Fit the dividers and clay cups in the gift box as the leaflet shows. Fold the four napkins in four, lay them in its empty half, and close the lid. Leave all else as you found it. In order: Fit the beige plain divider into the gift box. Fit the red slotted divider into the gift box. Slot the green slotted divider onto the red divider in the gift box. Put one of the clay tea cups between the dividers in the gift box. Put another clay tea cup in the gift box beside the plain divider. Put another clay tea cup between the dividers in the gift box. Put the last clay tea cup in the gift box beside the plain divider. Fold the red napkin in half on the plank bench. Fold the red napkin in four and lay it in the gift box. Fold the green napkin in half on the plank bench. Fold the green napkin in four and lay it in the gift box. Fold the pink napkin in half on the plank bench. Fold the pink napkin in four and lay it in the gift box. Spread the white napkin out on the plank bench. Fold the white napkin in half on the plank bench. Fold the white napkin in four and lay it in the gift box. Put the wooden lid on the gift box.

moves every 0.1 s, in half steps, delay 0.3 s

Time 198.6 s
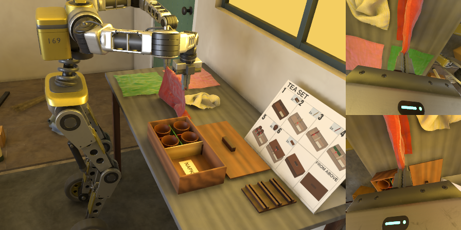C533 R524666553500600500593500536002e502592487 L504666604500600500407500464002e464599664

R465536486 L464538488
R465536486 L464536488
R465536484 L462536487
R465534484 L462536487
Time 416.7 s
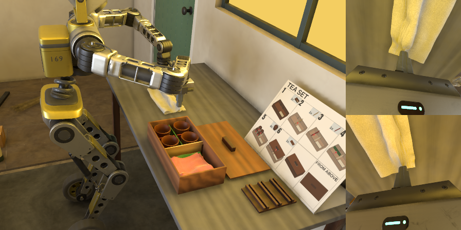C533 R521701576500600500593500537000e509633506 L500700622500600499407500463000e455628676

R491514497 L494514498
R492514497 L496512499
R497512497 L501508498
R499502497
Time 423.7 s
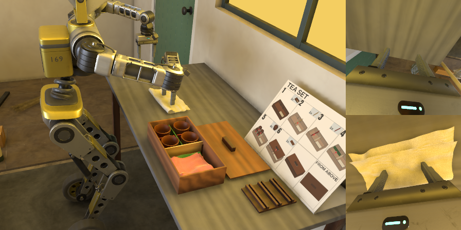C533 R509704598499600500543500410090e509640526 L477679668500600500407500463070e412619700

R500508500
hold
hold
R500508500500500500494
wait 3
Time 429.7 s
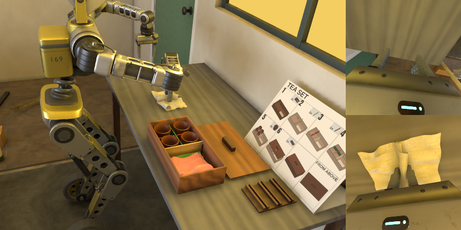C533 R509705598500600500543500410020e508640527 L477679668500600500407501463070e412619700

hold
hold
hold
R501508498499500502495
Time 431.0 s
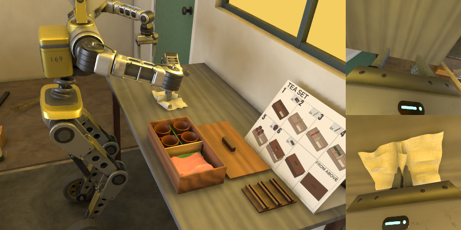C533 R509705598500600501543501410006e508640527 L477679668500600500407501463070e412619700

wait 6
R501504498
R499500497
R499492497
R501484498
R500476500
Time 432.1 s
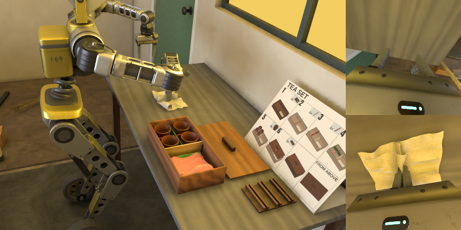C533 R509705598500600501543501410003e509640526 L477679668500600500407500463070e412619700

R500472500
R500470500497500501500
R500472500
R500476500
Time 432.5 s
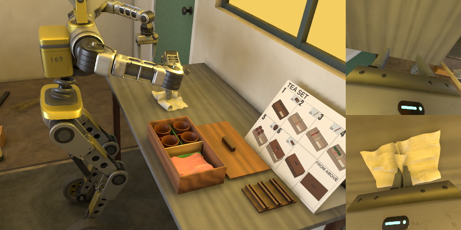C533 R509702598500600501543501410003e509639526 L477679668500600500407500463070e412619700

R500478500
R500484500
R500492500
R500496500
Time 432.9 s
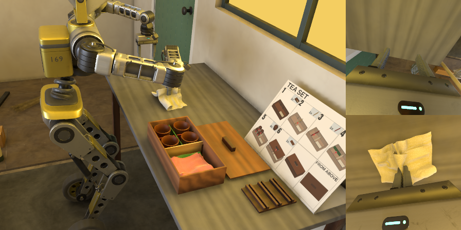C533 R509696598499600500543500410003e509636526 L477679668500600500407500463070e412619700

hold
R500500500
hold
hold
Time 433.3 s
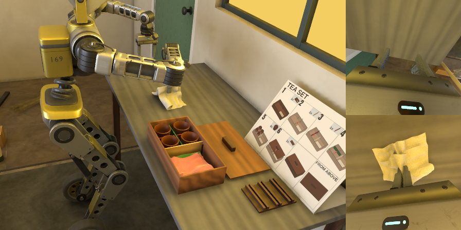C533 R509694598499600500543500410003e510635526 L477679668500600500407500463070e412619700

R500498500
R500494500
R500490500
R500486500
R500480500501500498500
R500478500
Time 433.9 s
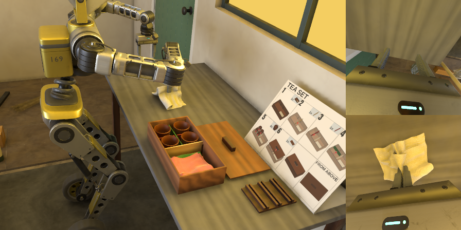C533 R509693598499600499543500410003e510634526 L477679668500600500407500463070e412619700

R500480500
R500484500
R500488500
hold
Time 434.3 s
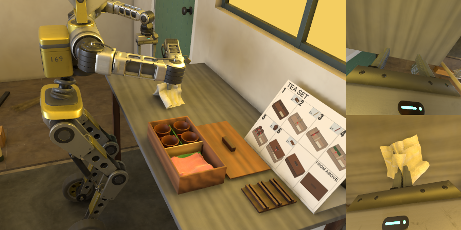C533 R509688598500600500543500410003e510633526 L477679668500600500407500463070e412619700

R502496501
hold
R499500502
hold
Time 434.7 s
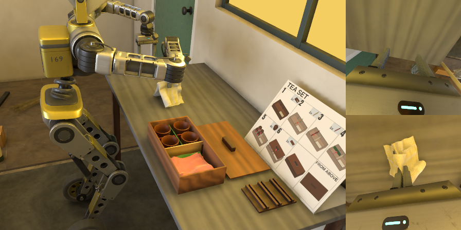C533 R509686598500600500543500410003e510631526 L477679668500600500407500463070e412619700

hold
hold
R501494498
R501484498
R499472497
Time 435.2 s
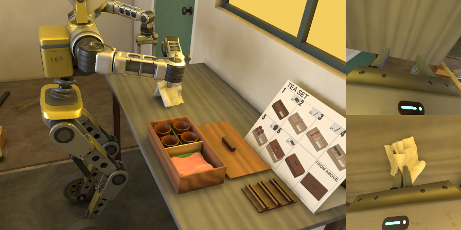C533 R509686598500600500543500410003e510631526 L477679668500600500407500463070e412619700

R499462496500502500500
R500452494
R498444493
R499444491500498500500
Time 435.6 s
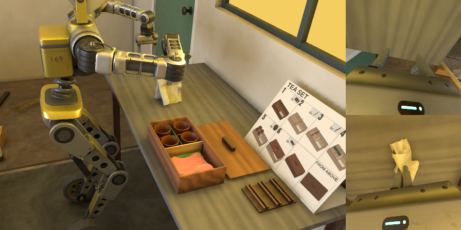C533 R509681598500600500543500410003e511629525 L477679668500600500407500463070e412619700

R499448485500496500500
R500456470500492500500
R503464454500488500500
R503472437499482502500
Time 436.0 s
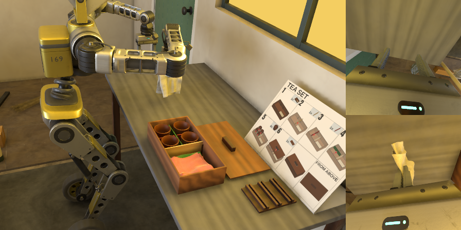C533 R508669595500600500544500410003e511623524 L477679668500600500407500463070e412619700

R502480427499476502500
R502486420500474500500
R503488417500474500500e483490420
R503486417499474502500
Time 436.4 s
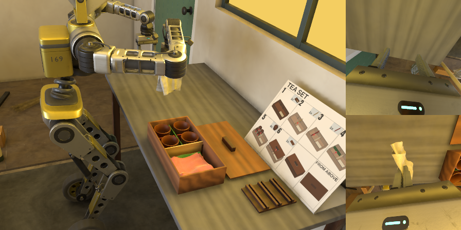C533 R509662585500600500553500415003e511620515 L477679668500600500407500463070e412619700

R503486417499472502500
R503488417500472500500
R503492417498472499500
R502494416498472499500
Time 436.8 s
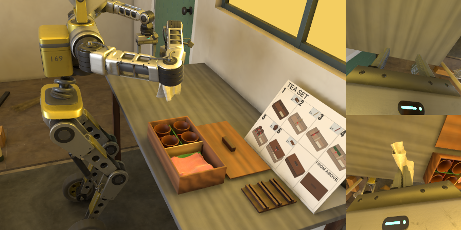C533 R510659566500600501569501428003e507619498 L477679668500600500407500463070e412619700

R502496416500470500500
R502498416500470500500
R502500416499468502500
R503500417499468502500
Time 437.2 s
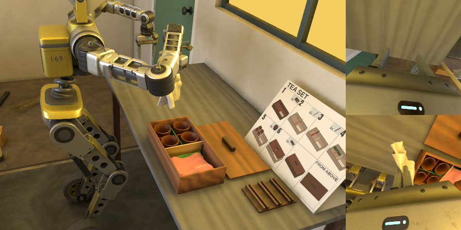C533 R510658546500600501585500447003e496620476 L477679668500600500407500463070e412619700

R503502417500468500500
R502502416498468499500
R502500416498470499500
R501500418500470500500
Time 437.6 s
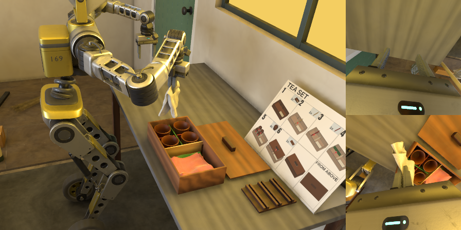C533 R511658529500600501594501465003e487621466 L477679668500600500407500463070e412619700

R498500419500468500500
R496500420500468500500
R493502421500470500500
R491502423498470499500
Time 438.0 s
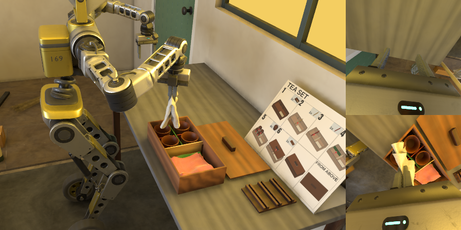C533 R511658511500600501599500488003e471620455 L477679668500600500407500463070e412619700

R490502425498470499500
R489502427500470500500e444504485
R489502427500472500500
R489504428500474500500
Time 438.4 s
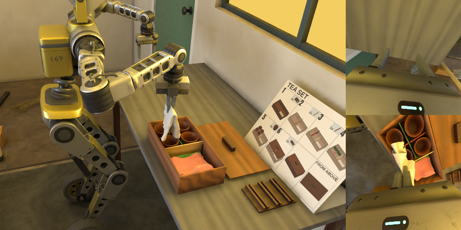C533 R509658492500600501599500513003e453619448 L477679668500600500407500463070e412619700

R489508433499478502500
R491510440498484499500
R491512446498490499500
R490514450
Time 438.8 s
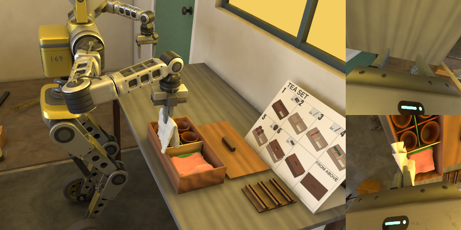C533 R507659478500600501595500530003e444619447 L477679668500600500407500463070e412619700

R493516453
R495514460
R495512466
R495508477
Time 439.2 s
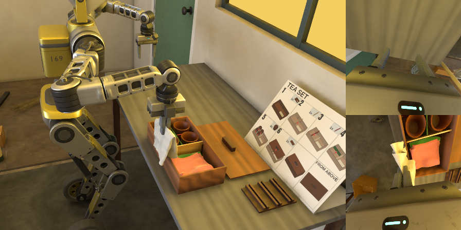C533 R505662465500600500593500536003e436618446 L477679668500600500407500463070e412619700

R497504484
R498502493
hold
hold
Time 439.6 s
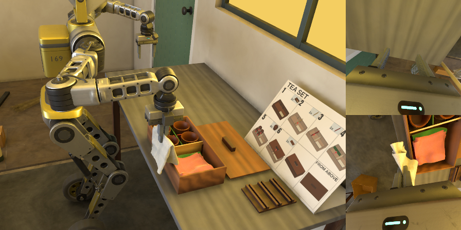C533 R504664459500600500593500536003e433618446 L477679668500600500407500463070e412619700

hold
E492498
E469494
E435488
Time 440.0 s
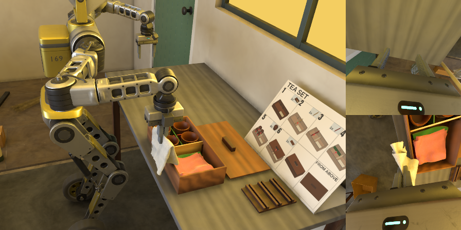C533 R504664459500600500593500536003e433618446 L477679668500600500407500463070e412619700

E403482
E381477
E376476
E387479
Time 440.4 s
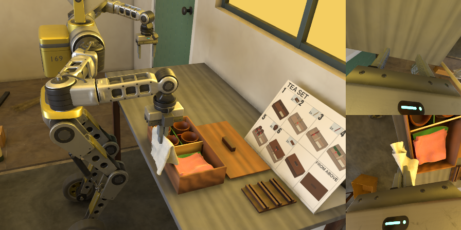C533 R504664459500600500593500536003e433618446 L477679668500600500407500463070e412619700

E415484
E450491
hold
hold
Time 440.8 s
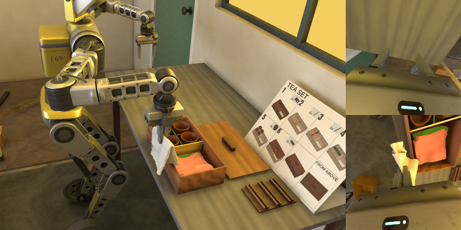C533 R504664459500600500593500536003e433618446 L477679668500600500407500463070e412619700

hold
hold
hold
hold
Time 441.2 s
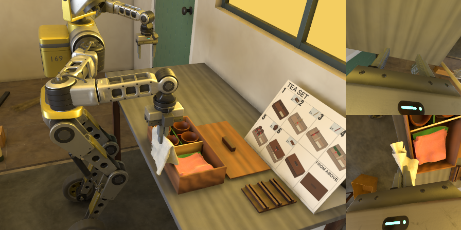C533 R504664459500600500593500536003e433618446 L477679668500600500407500463070e412619700

R497502495
R495502489e496508500
R490504480
R489506474
R485510470
R487516471500498500500
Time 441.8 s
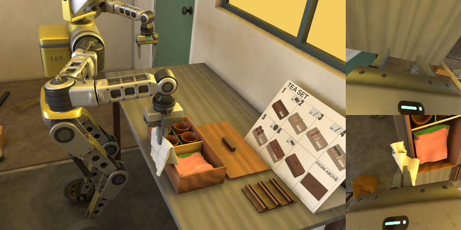C533 R503665457500600500593500536003e432619446 L477679668500600500407500463070e412619700

R492522475
R497530481
R501534488
R504532498
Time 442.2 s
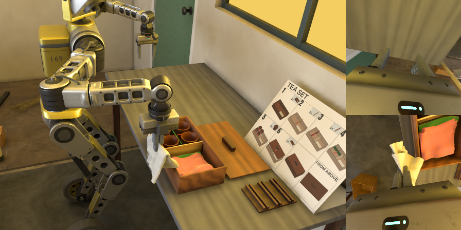C533 R500667451500600500593500537003e429619447 L477679668500600500407500463070e412619700

R509526509
R513520516
R516516523
R516512528
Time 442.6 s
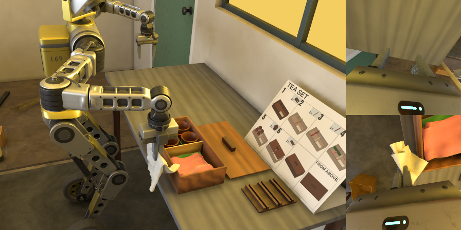C533 R500674449500600500593500537003e428618447 L477679668500600500407500463070e412619700

R517508529
R518508527
R523508524e526510498
R525508523
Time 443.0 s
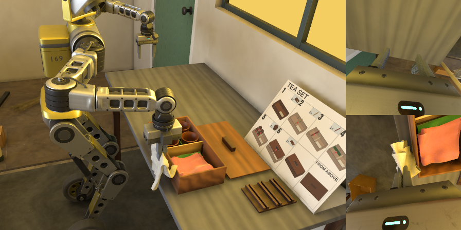C533 R504678455500600500593500537003e433618446 L477679668500600500407500463070e412619700

R524506517
R521506514
R514504511
R510504506
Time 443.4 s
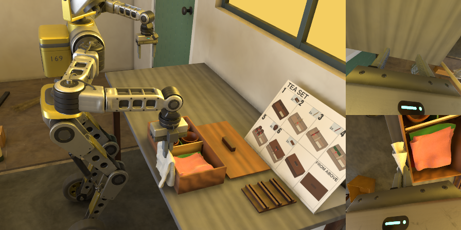C533 R509679460500600500593500537003e437620446 L477679668500600500407500463070e412618700

hold
hold
hold
hold
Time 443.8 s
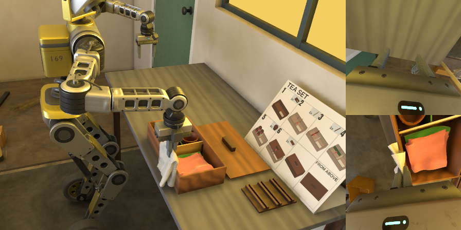C533 R512680462500600500593500537003e441620446 L477679668500600500407500463070e412618700

hold
hold
R498498501
hold
R500500500
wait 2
R503502501
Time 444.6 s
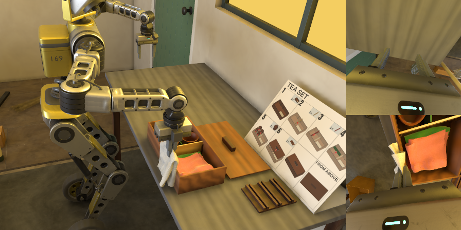C533 R512680462500600500593500537003e441620446 L477679668500600500407500463070e412618700

R508502503
R513506504
R520508508
R525510510
R528512511
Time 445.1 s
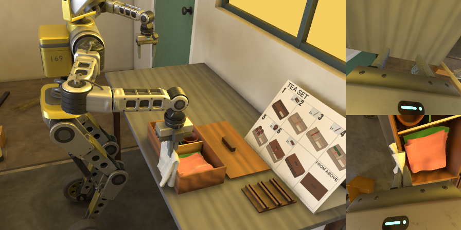C533 R513681462500600500593500537003e442620447 L477679668500600500407500463070e412618700

R530514512
R530514512
R528516511
R526518512
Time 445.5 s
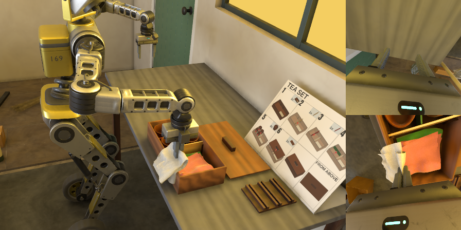C533 R519684465500600500593500537003e450620447 L477679668500600500407500463070e412618700

R526518512
R527516509
R524516508
R522514509
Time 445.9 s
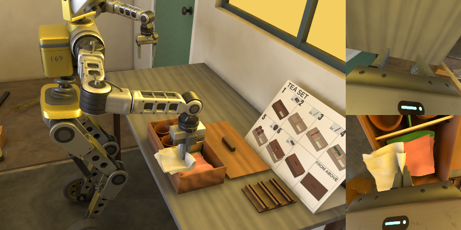C533 R525687467500600500593500537003e455621449 L477679668500600500407500463070e412618700

R519512506
R514510506
R509506504
R506504504
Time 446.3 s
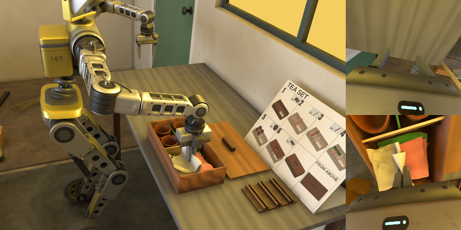C533 R530690469500600500593500537003e462621451 L477679668500600500407500463070e412618700

R505502502
hold
R500500500
hold
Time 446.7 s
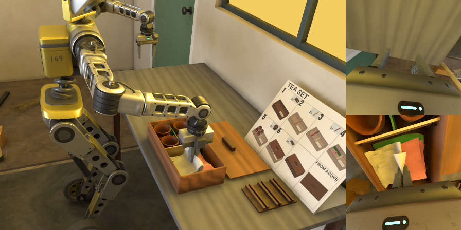C533 R532692469500600500593500537003e463622451 L477679668500600500407500463070e412618700

hold
R503502501
R505502502
R509506504
R513508507
R517510507
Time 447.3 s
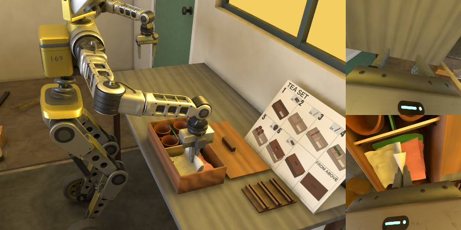C533 R532692470500600500593500537003e464622452 L477679668500600500407500463070e412618700

R519510506
R517510507
R513508504499500498500
R509504504
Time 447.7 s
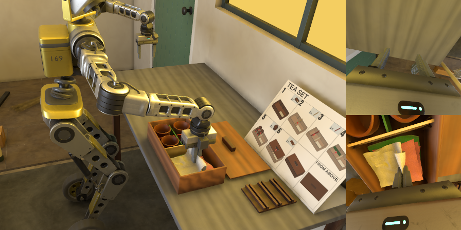C533 R535694471500600500593500537003e468623453 L477679668500600500407500463070e412618700

R505502502
R503502501
hold
hold
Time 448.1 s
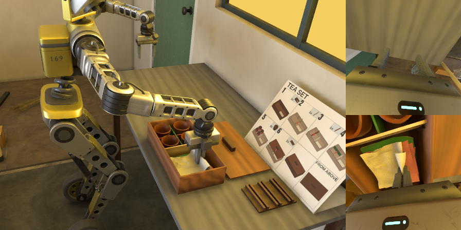C533 R538695472500600500593500537003e470623454 L477679668500600500407500463070e412618700

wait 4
R505500502500500500510
R508500503500500500516
R509500504
R508500503
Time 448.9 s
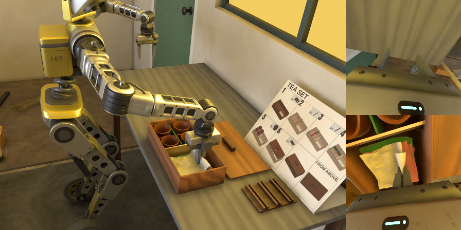C533 R538695472501600500593500537003e470623454 L477679668500600500407500463070e412618700

R505500502
hold
hold
hold
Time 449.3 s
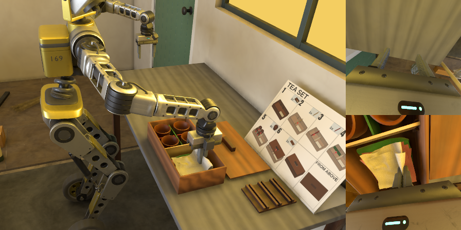C533 R540695473500600500593500537004e472623455 L477679668500600500407500463070e412618700

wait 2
R504500503
R508500503
R512500505
R514498506499500503500
R511490504
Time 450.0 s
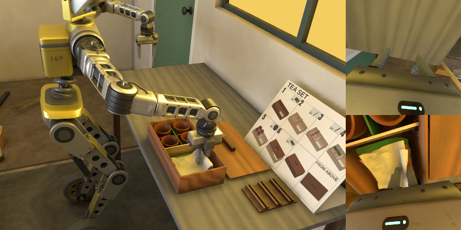C533 R540695473501600500593499537019e472624455 L477679668500600500407500463070e412618700

R505480502
R502474499
R499472498
R498470501
